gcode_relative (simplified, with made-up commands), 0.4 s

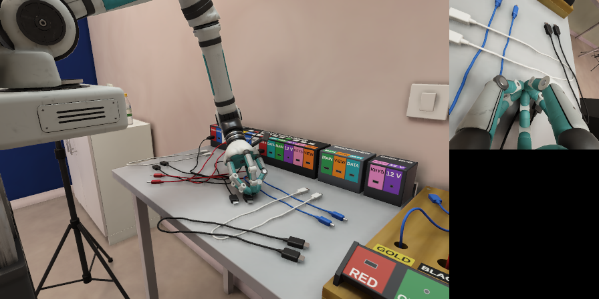R 463 -144 24, -29 -68 -68, -79 57 -22, 5, tips 0 -12 144, 11 -4 143, 8 8 144, -3 6 141, -11 -4 143. Base. Camera -31 -608 350, 62 72 -29, 75 -66 -3

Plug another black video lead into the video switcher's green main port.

G91 G1 X0.3 Y-2.7 Z2.1 A0.0 B0.0 C0.2 S53.9
M100 (thumb) 0.0 -24.5 3.2
M100 (index) 26.6 -8.0 5.2
M100 (middle) 17.5 24.0 5.2
M100 (ring) -16.7 24.3 4.9
M100 (little) -24.7 -8.6 5.0
